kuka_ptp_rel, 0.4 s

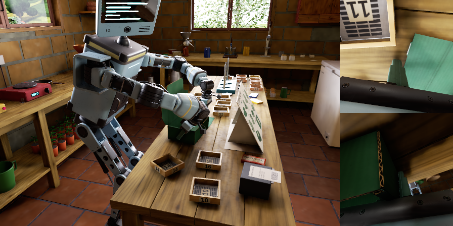R joints 105 21 -108 71 -64 86 60, 455 -130 792, -55 7 -83, -23 -97 8, 12. L joints 101 42 -99 82 82 -71 -149, 551 281 775, -1 0 -100, -19 -98 0, 0. Torso joints 422. Base. Camera 713 -1303 1406, -24 90 -37, 97 25 -2

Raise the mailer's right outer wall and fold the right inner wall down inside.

R: PTP_REL {A1 -0.02, A2 -0.11, A3 0.01, A4 -0.22, A5 0.03, A6 0.09, A7 -0.08}
R: GRIP(9.8)
L: PTP_REL {A1 -0.61, A2 -0.23, A3 -0.02, A4 -0.66, A5 -0.22, A6 0.53, A7 -0.31}
